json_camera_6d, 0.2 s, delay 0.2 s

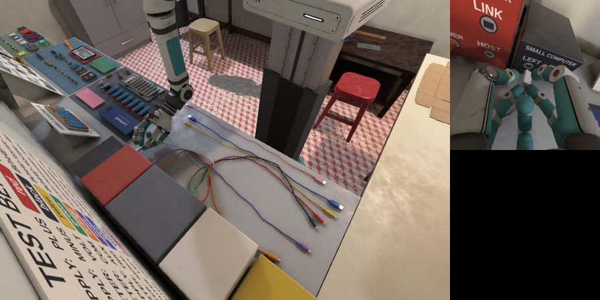R -311 -22 805, -58 81 1, -44 -32 84, 23, tips 0 -29 146, 28 -9 147, 5 7 147, 12 -17 93, -8 -3 147. Base. Camera 669, -3 -60 -80
{"arm": {"position": [-0.311, -0.022, 0.805], "rotation": [-0.688, -0.482, -0.542, -0.436, -0.322, 0.840], "gripper": 0.023, "thumb": [0.000, -0.029, 0.146], "index": [0.028, -0.009, 0.147], "middle": [0.005, 0.007, 0.147], "ring": [0.012, -0.017, 0.093], "little": [-0.008, -0.003, 0.147]}, "base": [0.000, 0.000, 0.000]}

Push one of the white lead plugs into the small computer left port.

{"arm": {"position": [-0.312, -0.020, 0.804], "rotation": [-0.622, -0.466, -0.629, -0.515, -0.362, 0.777], "gripper": 0.022, "thumb": [0.000, -0.029, 0.146], "index": [0.028, -0.009, 0.147], "middle": [0.003, 0.005, 0.145], "ring": [0.012, -0.017, 0.093], "little": [-0.006, -0.002, 0.145]}, "base": [0.000, 0.000, 0.000]}
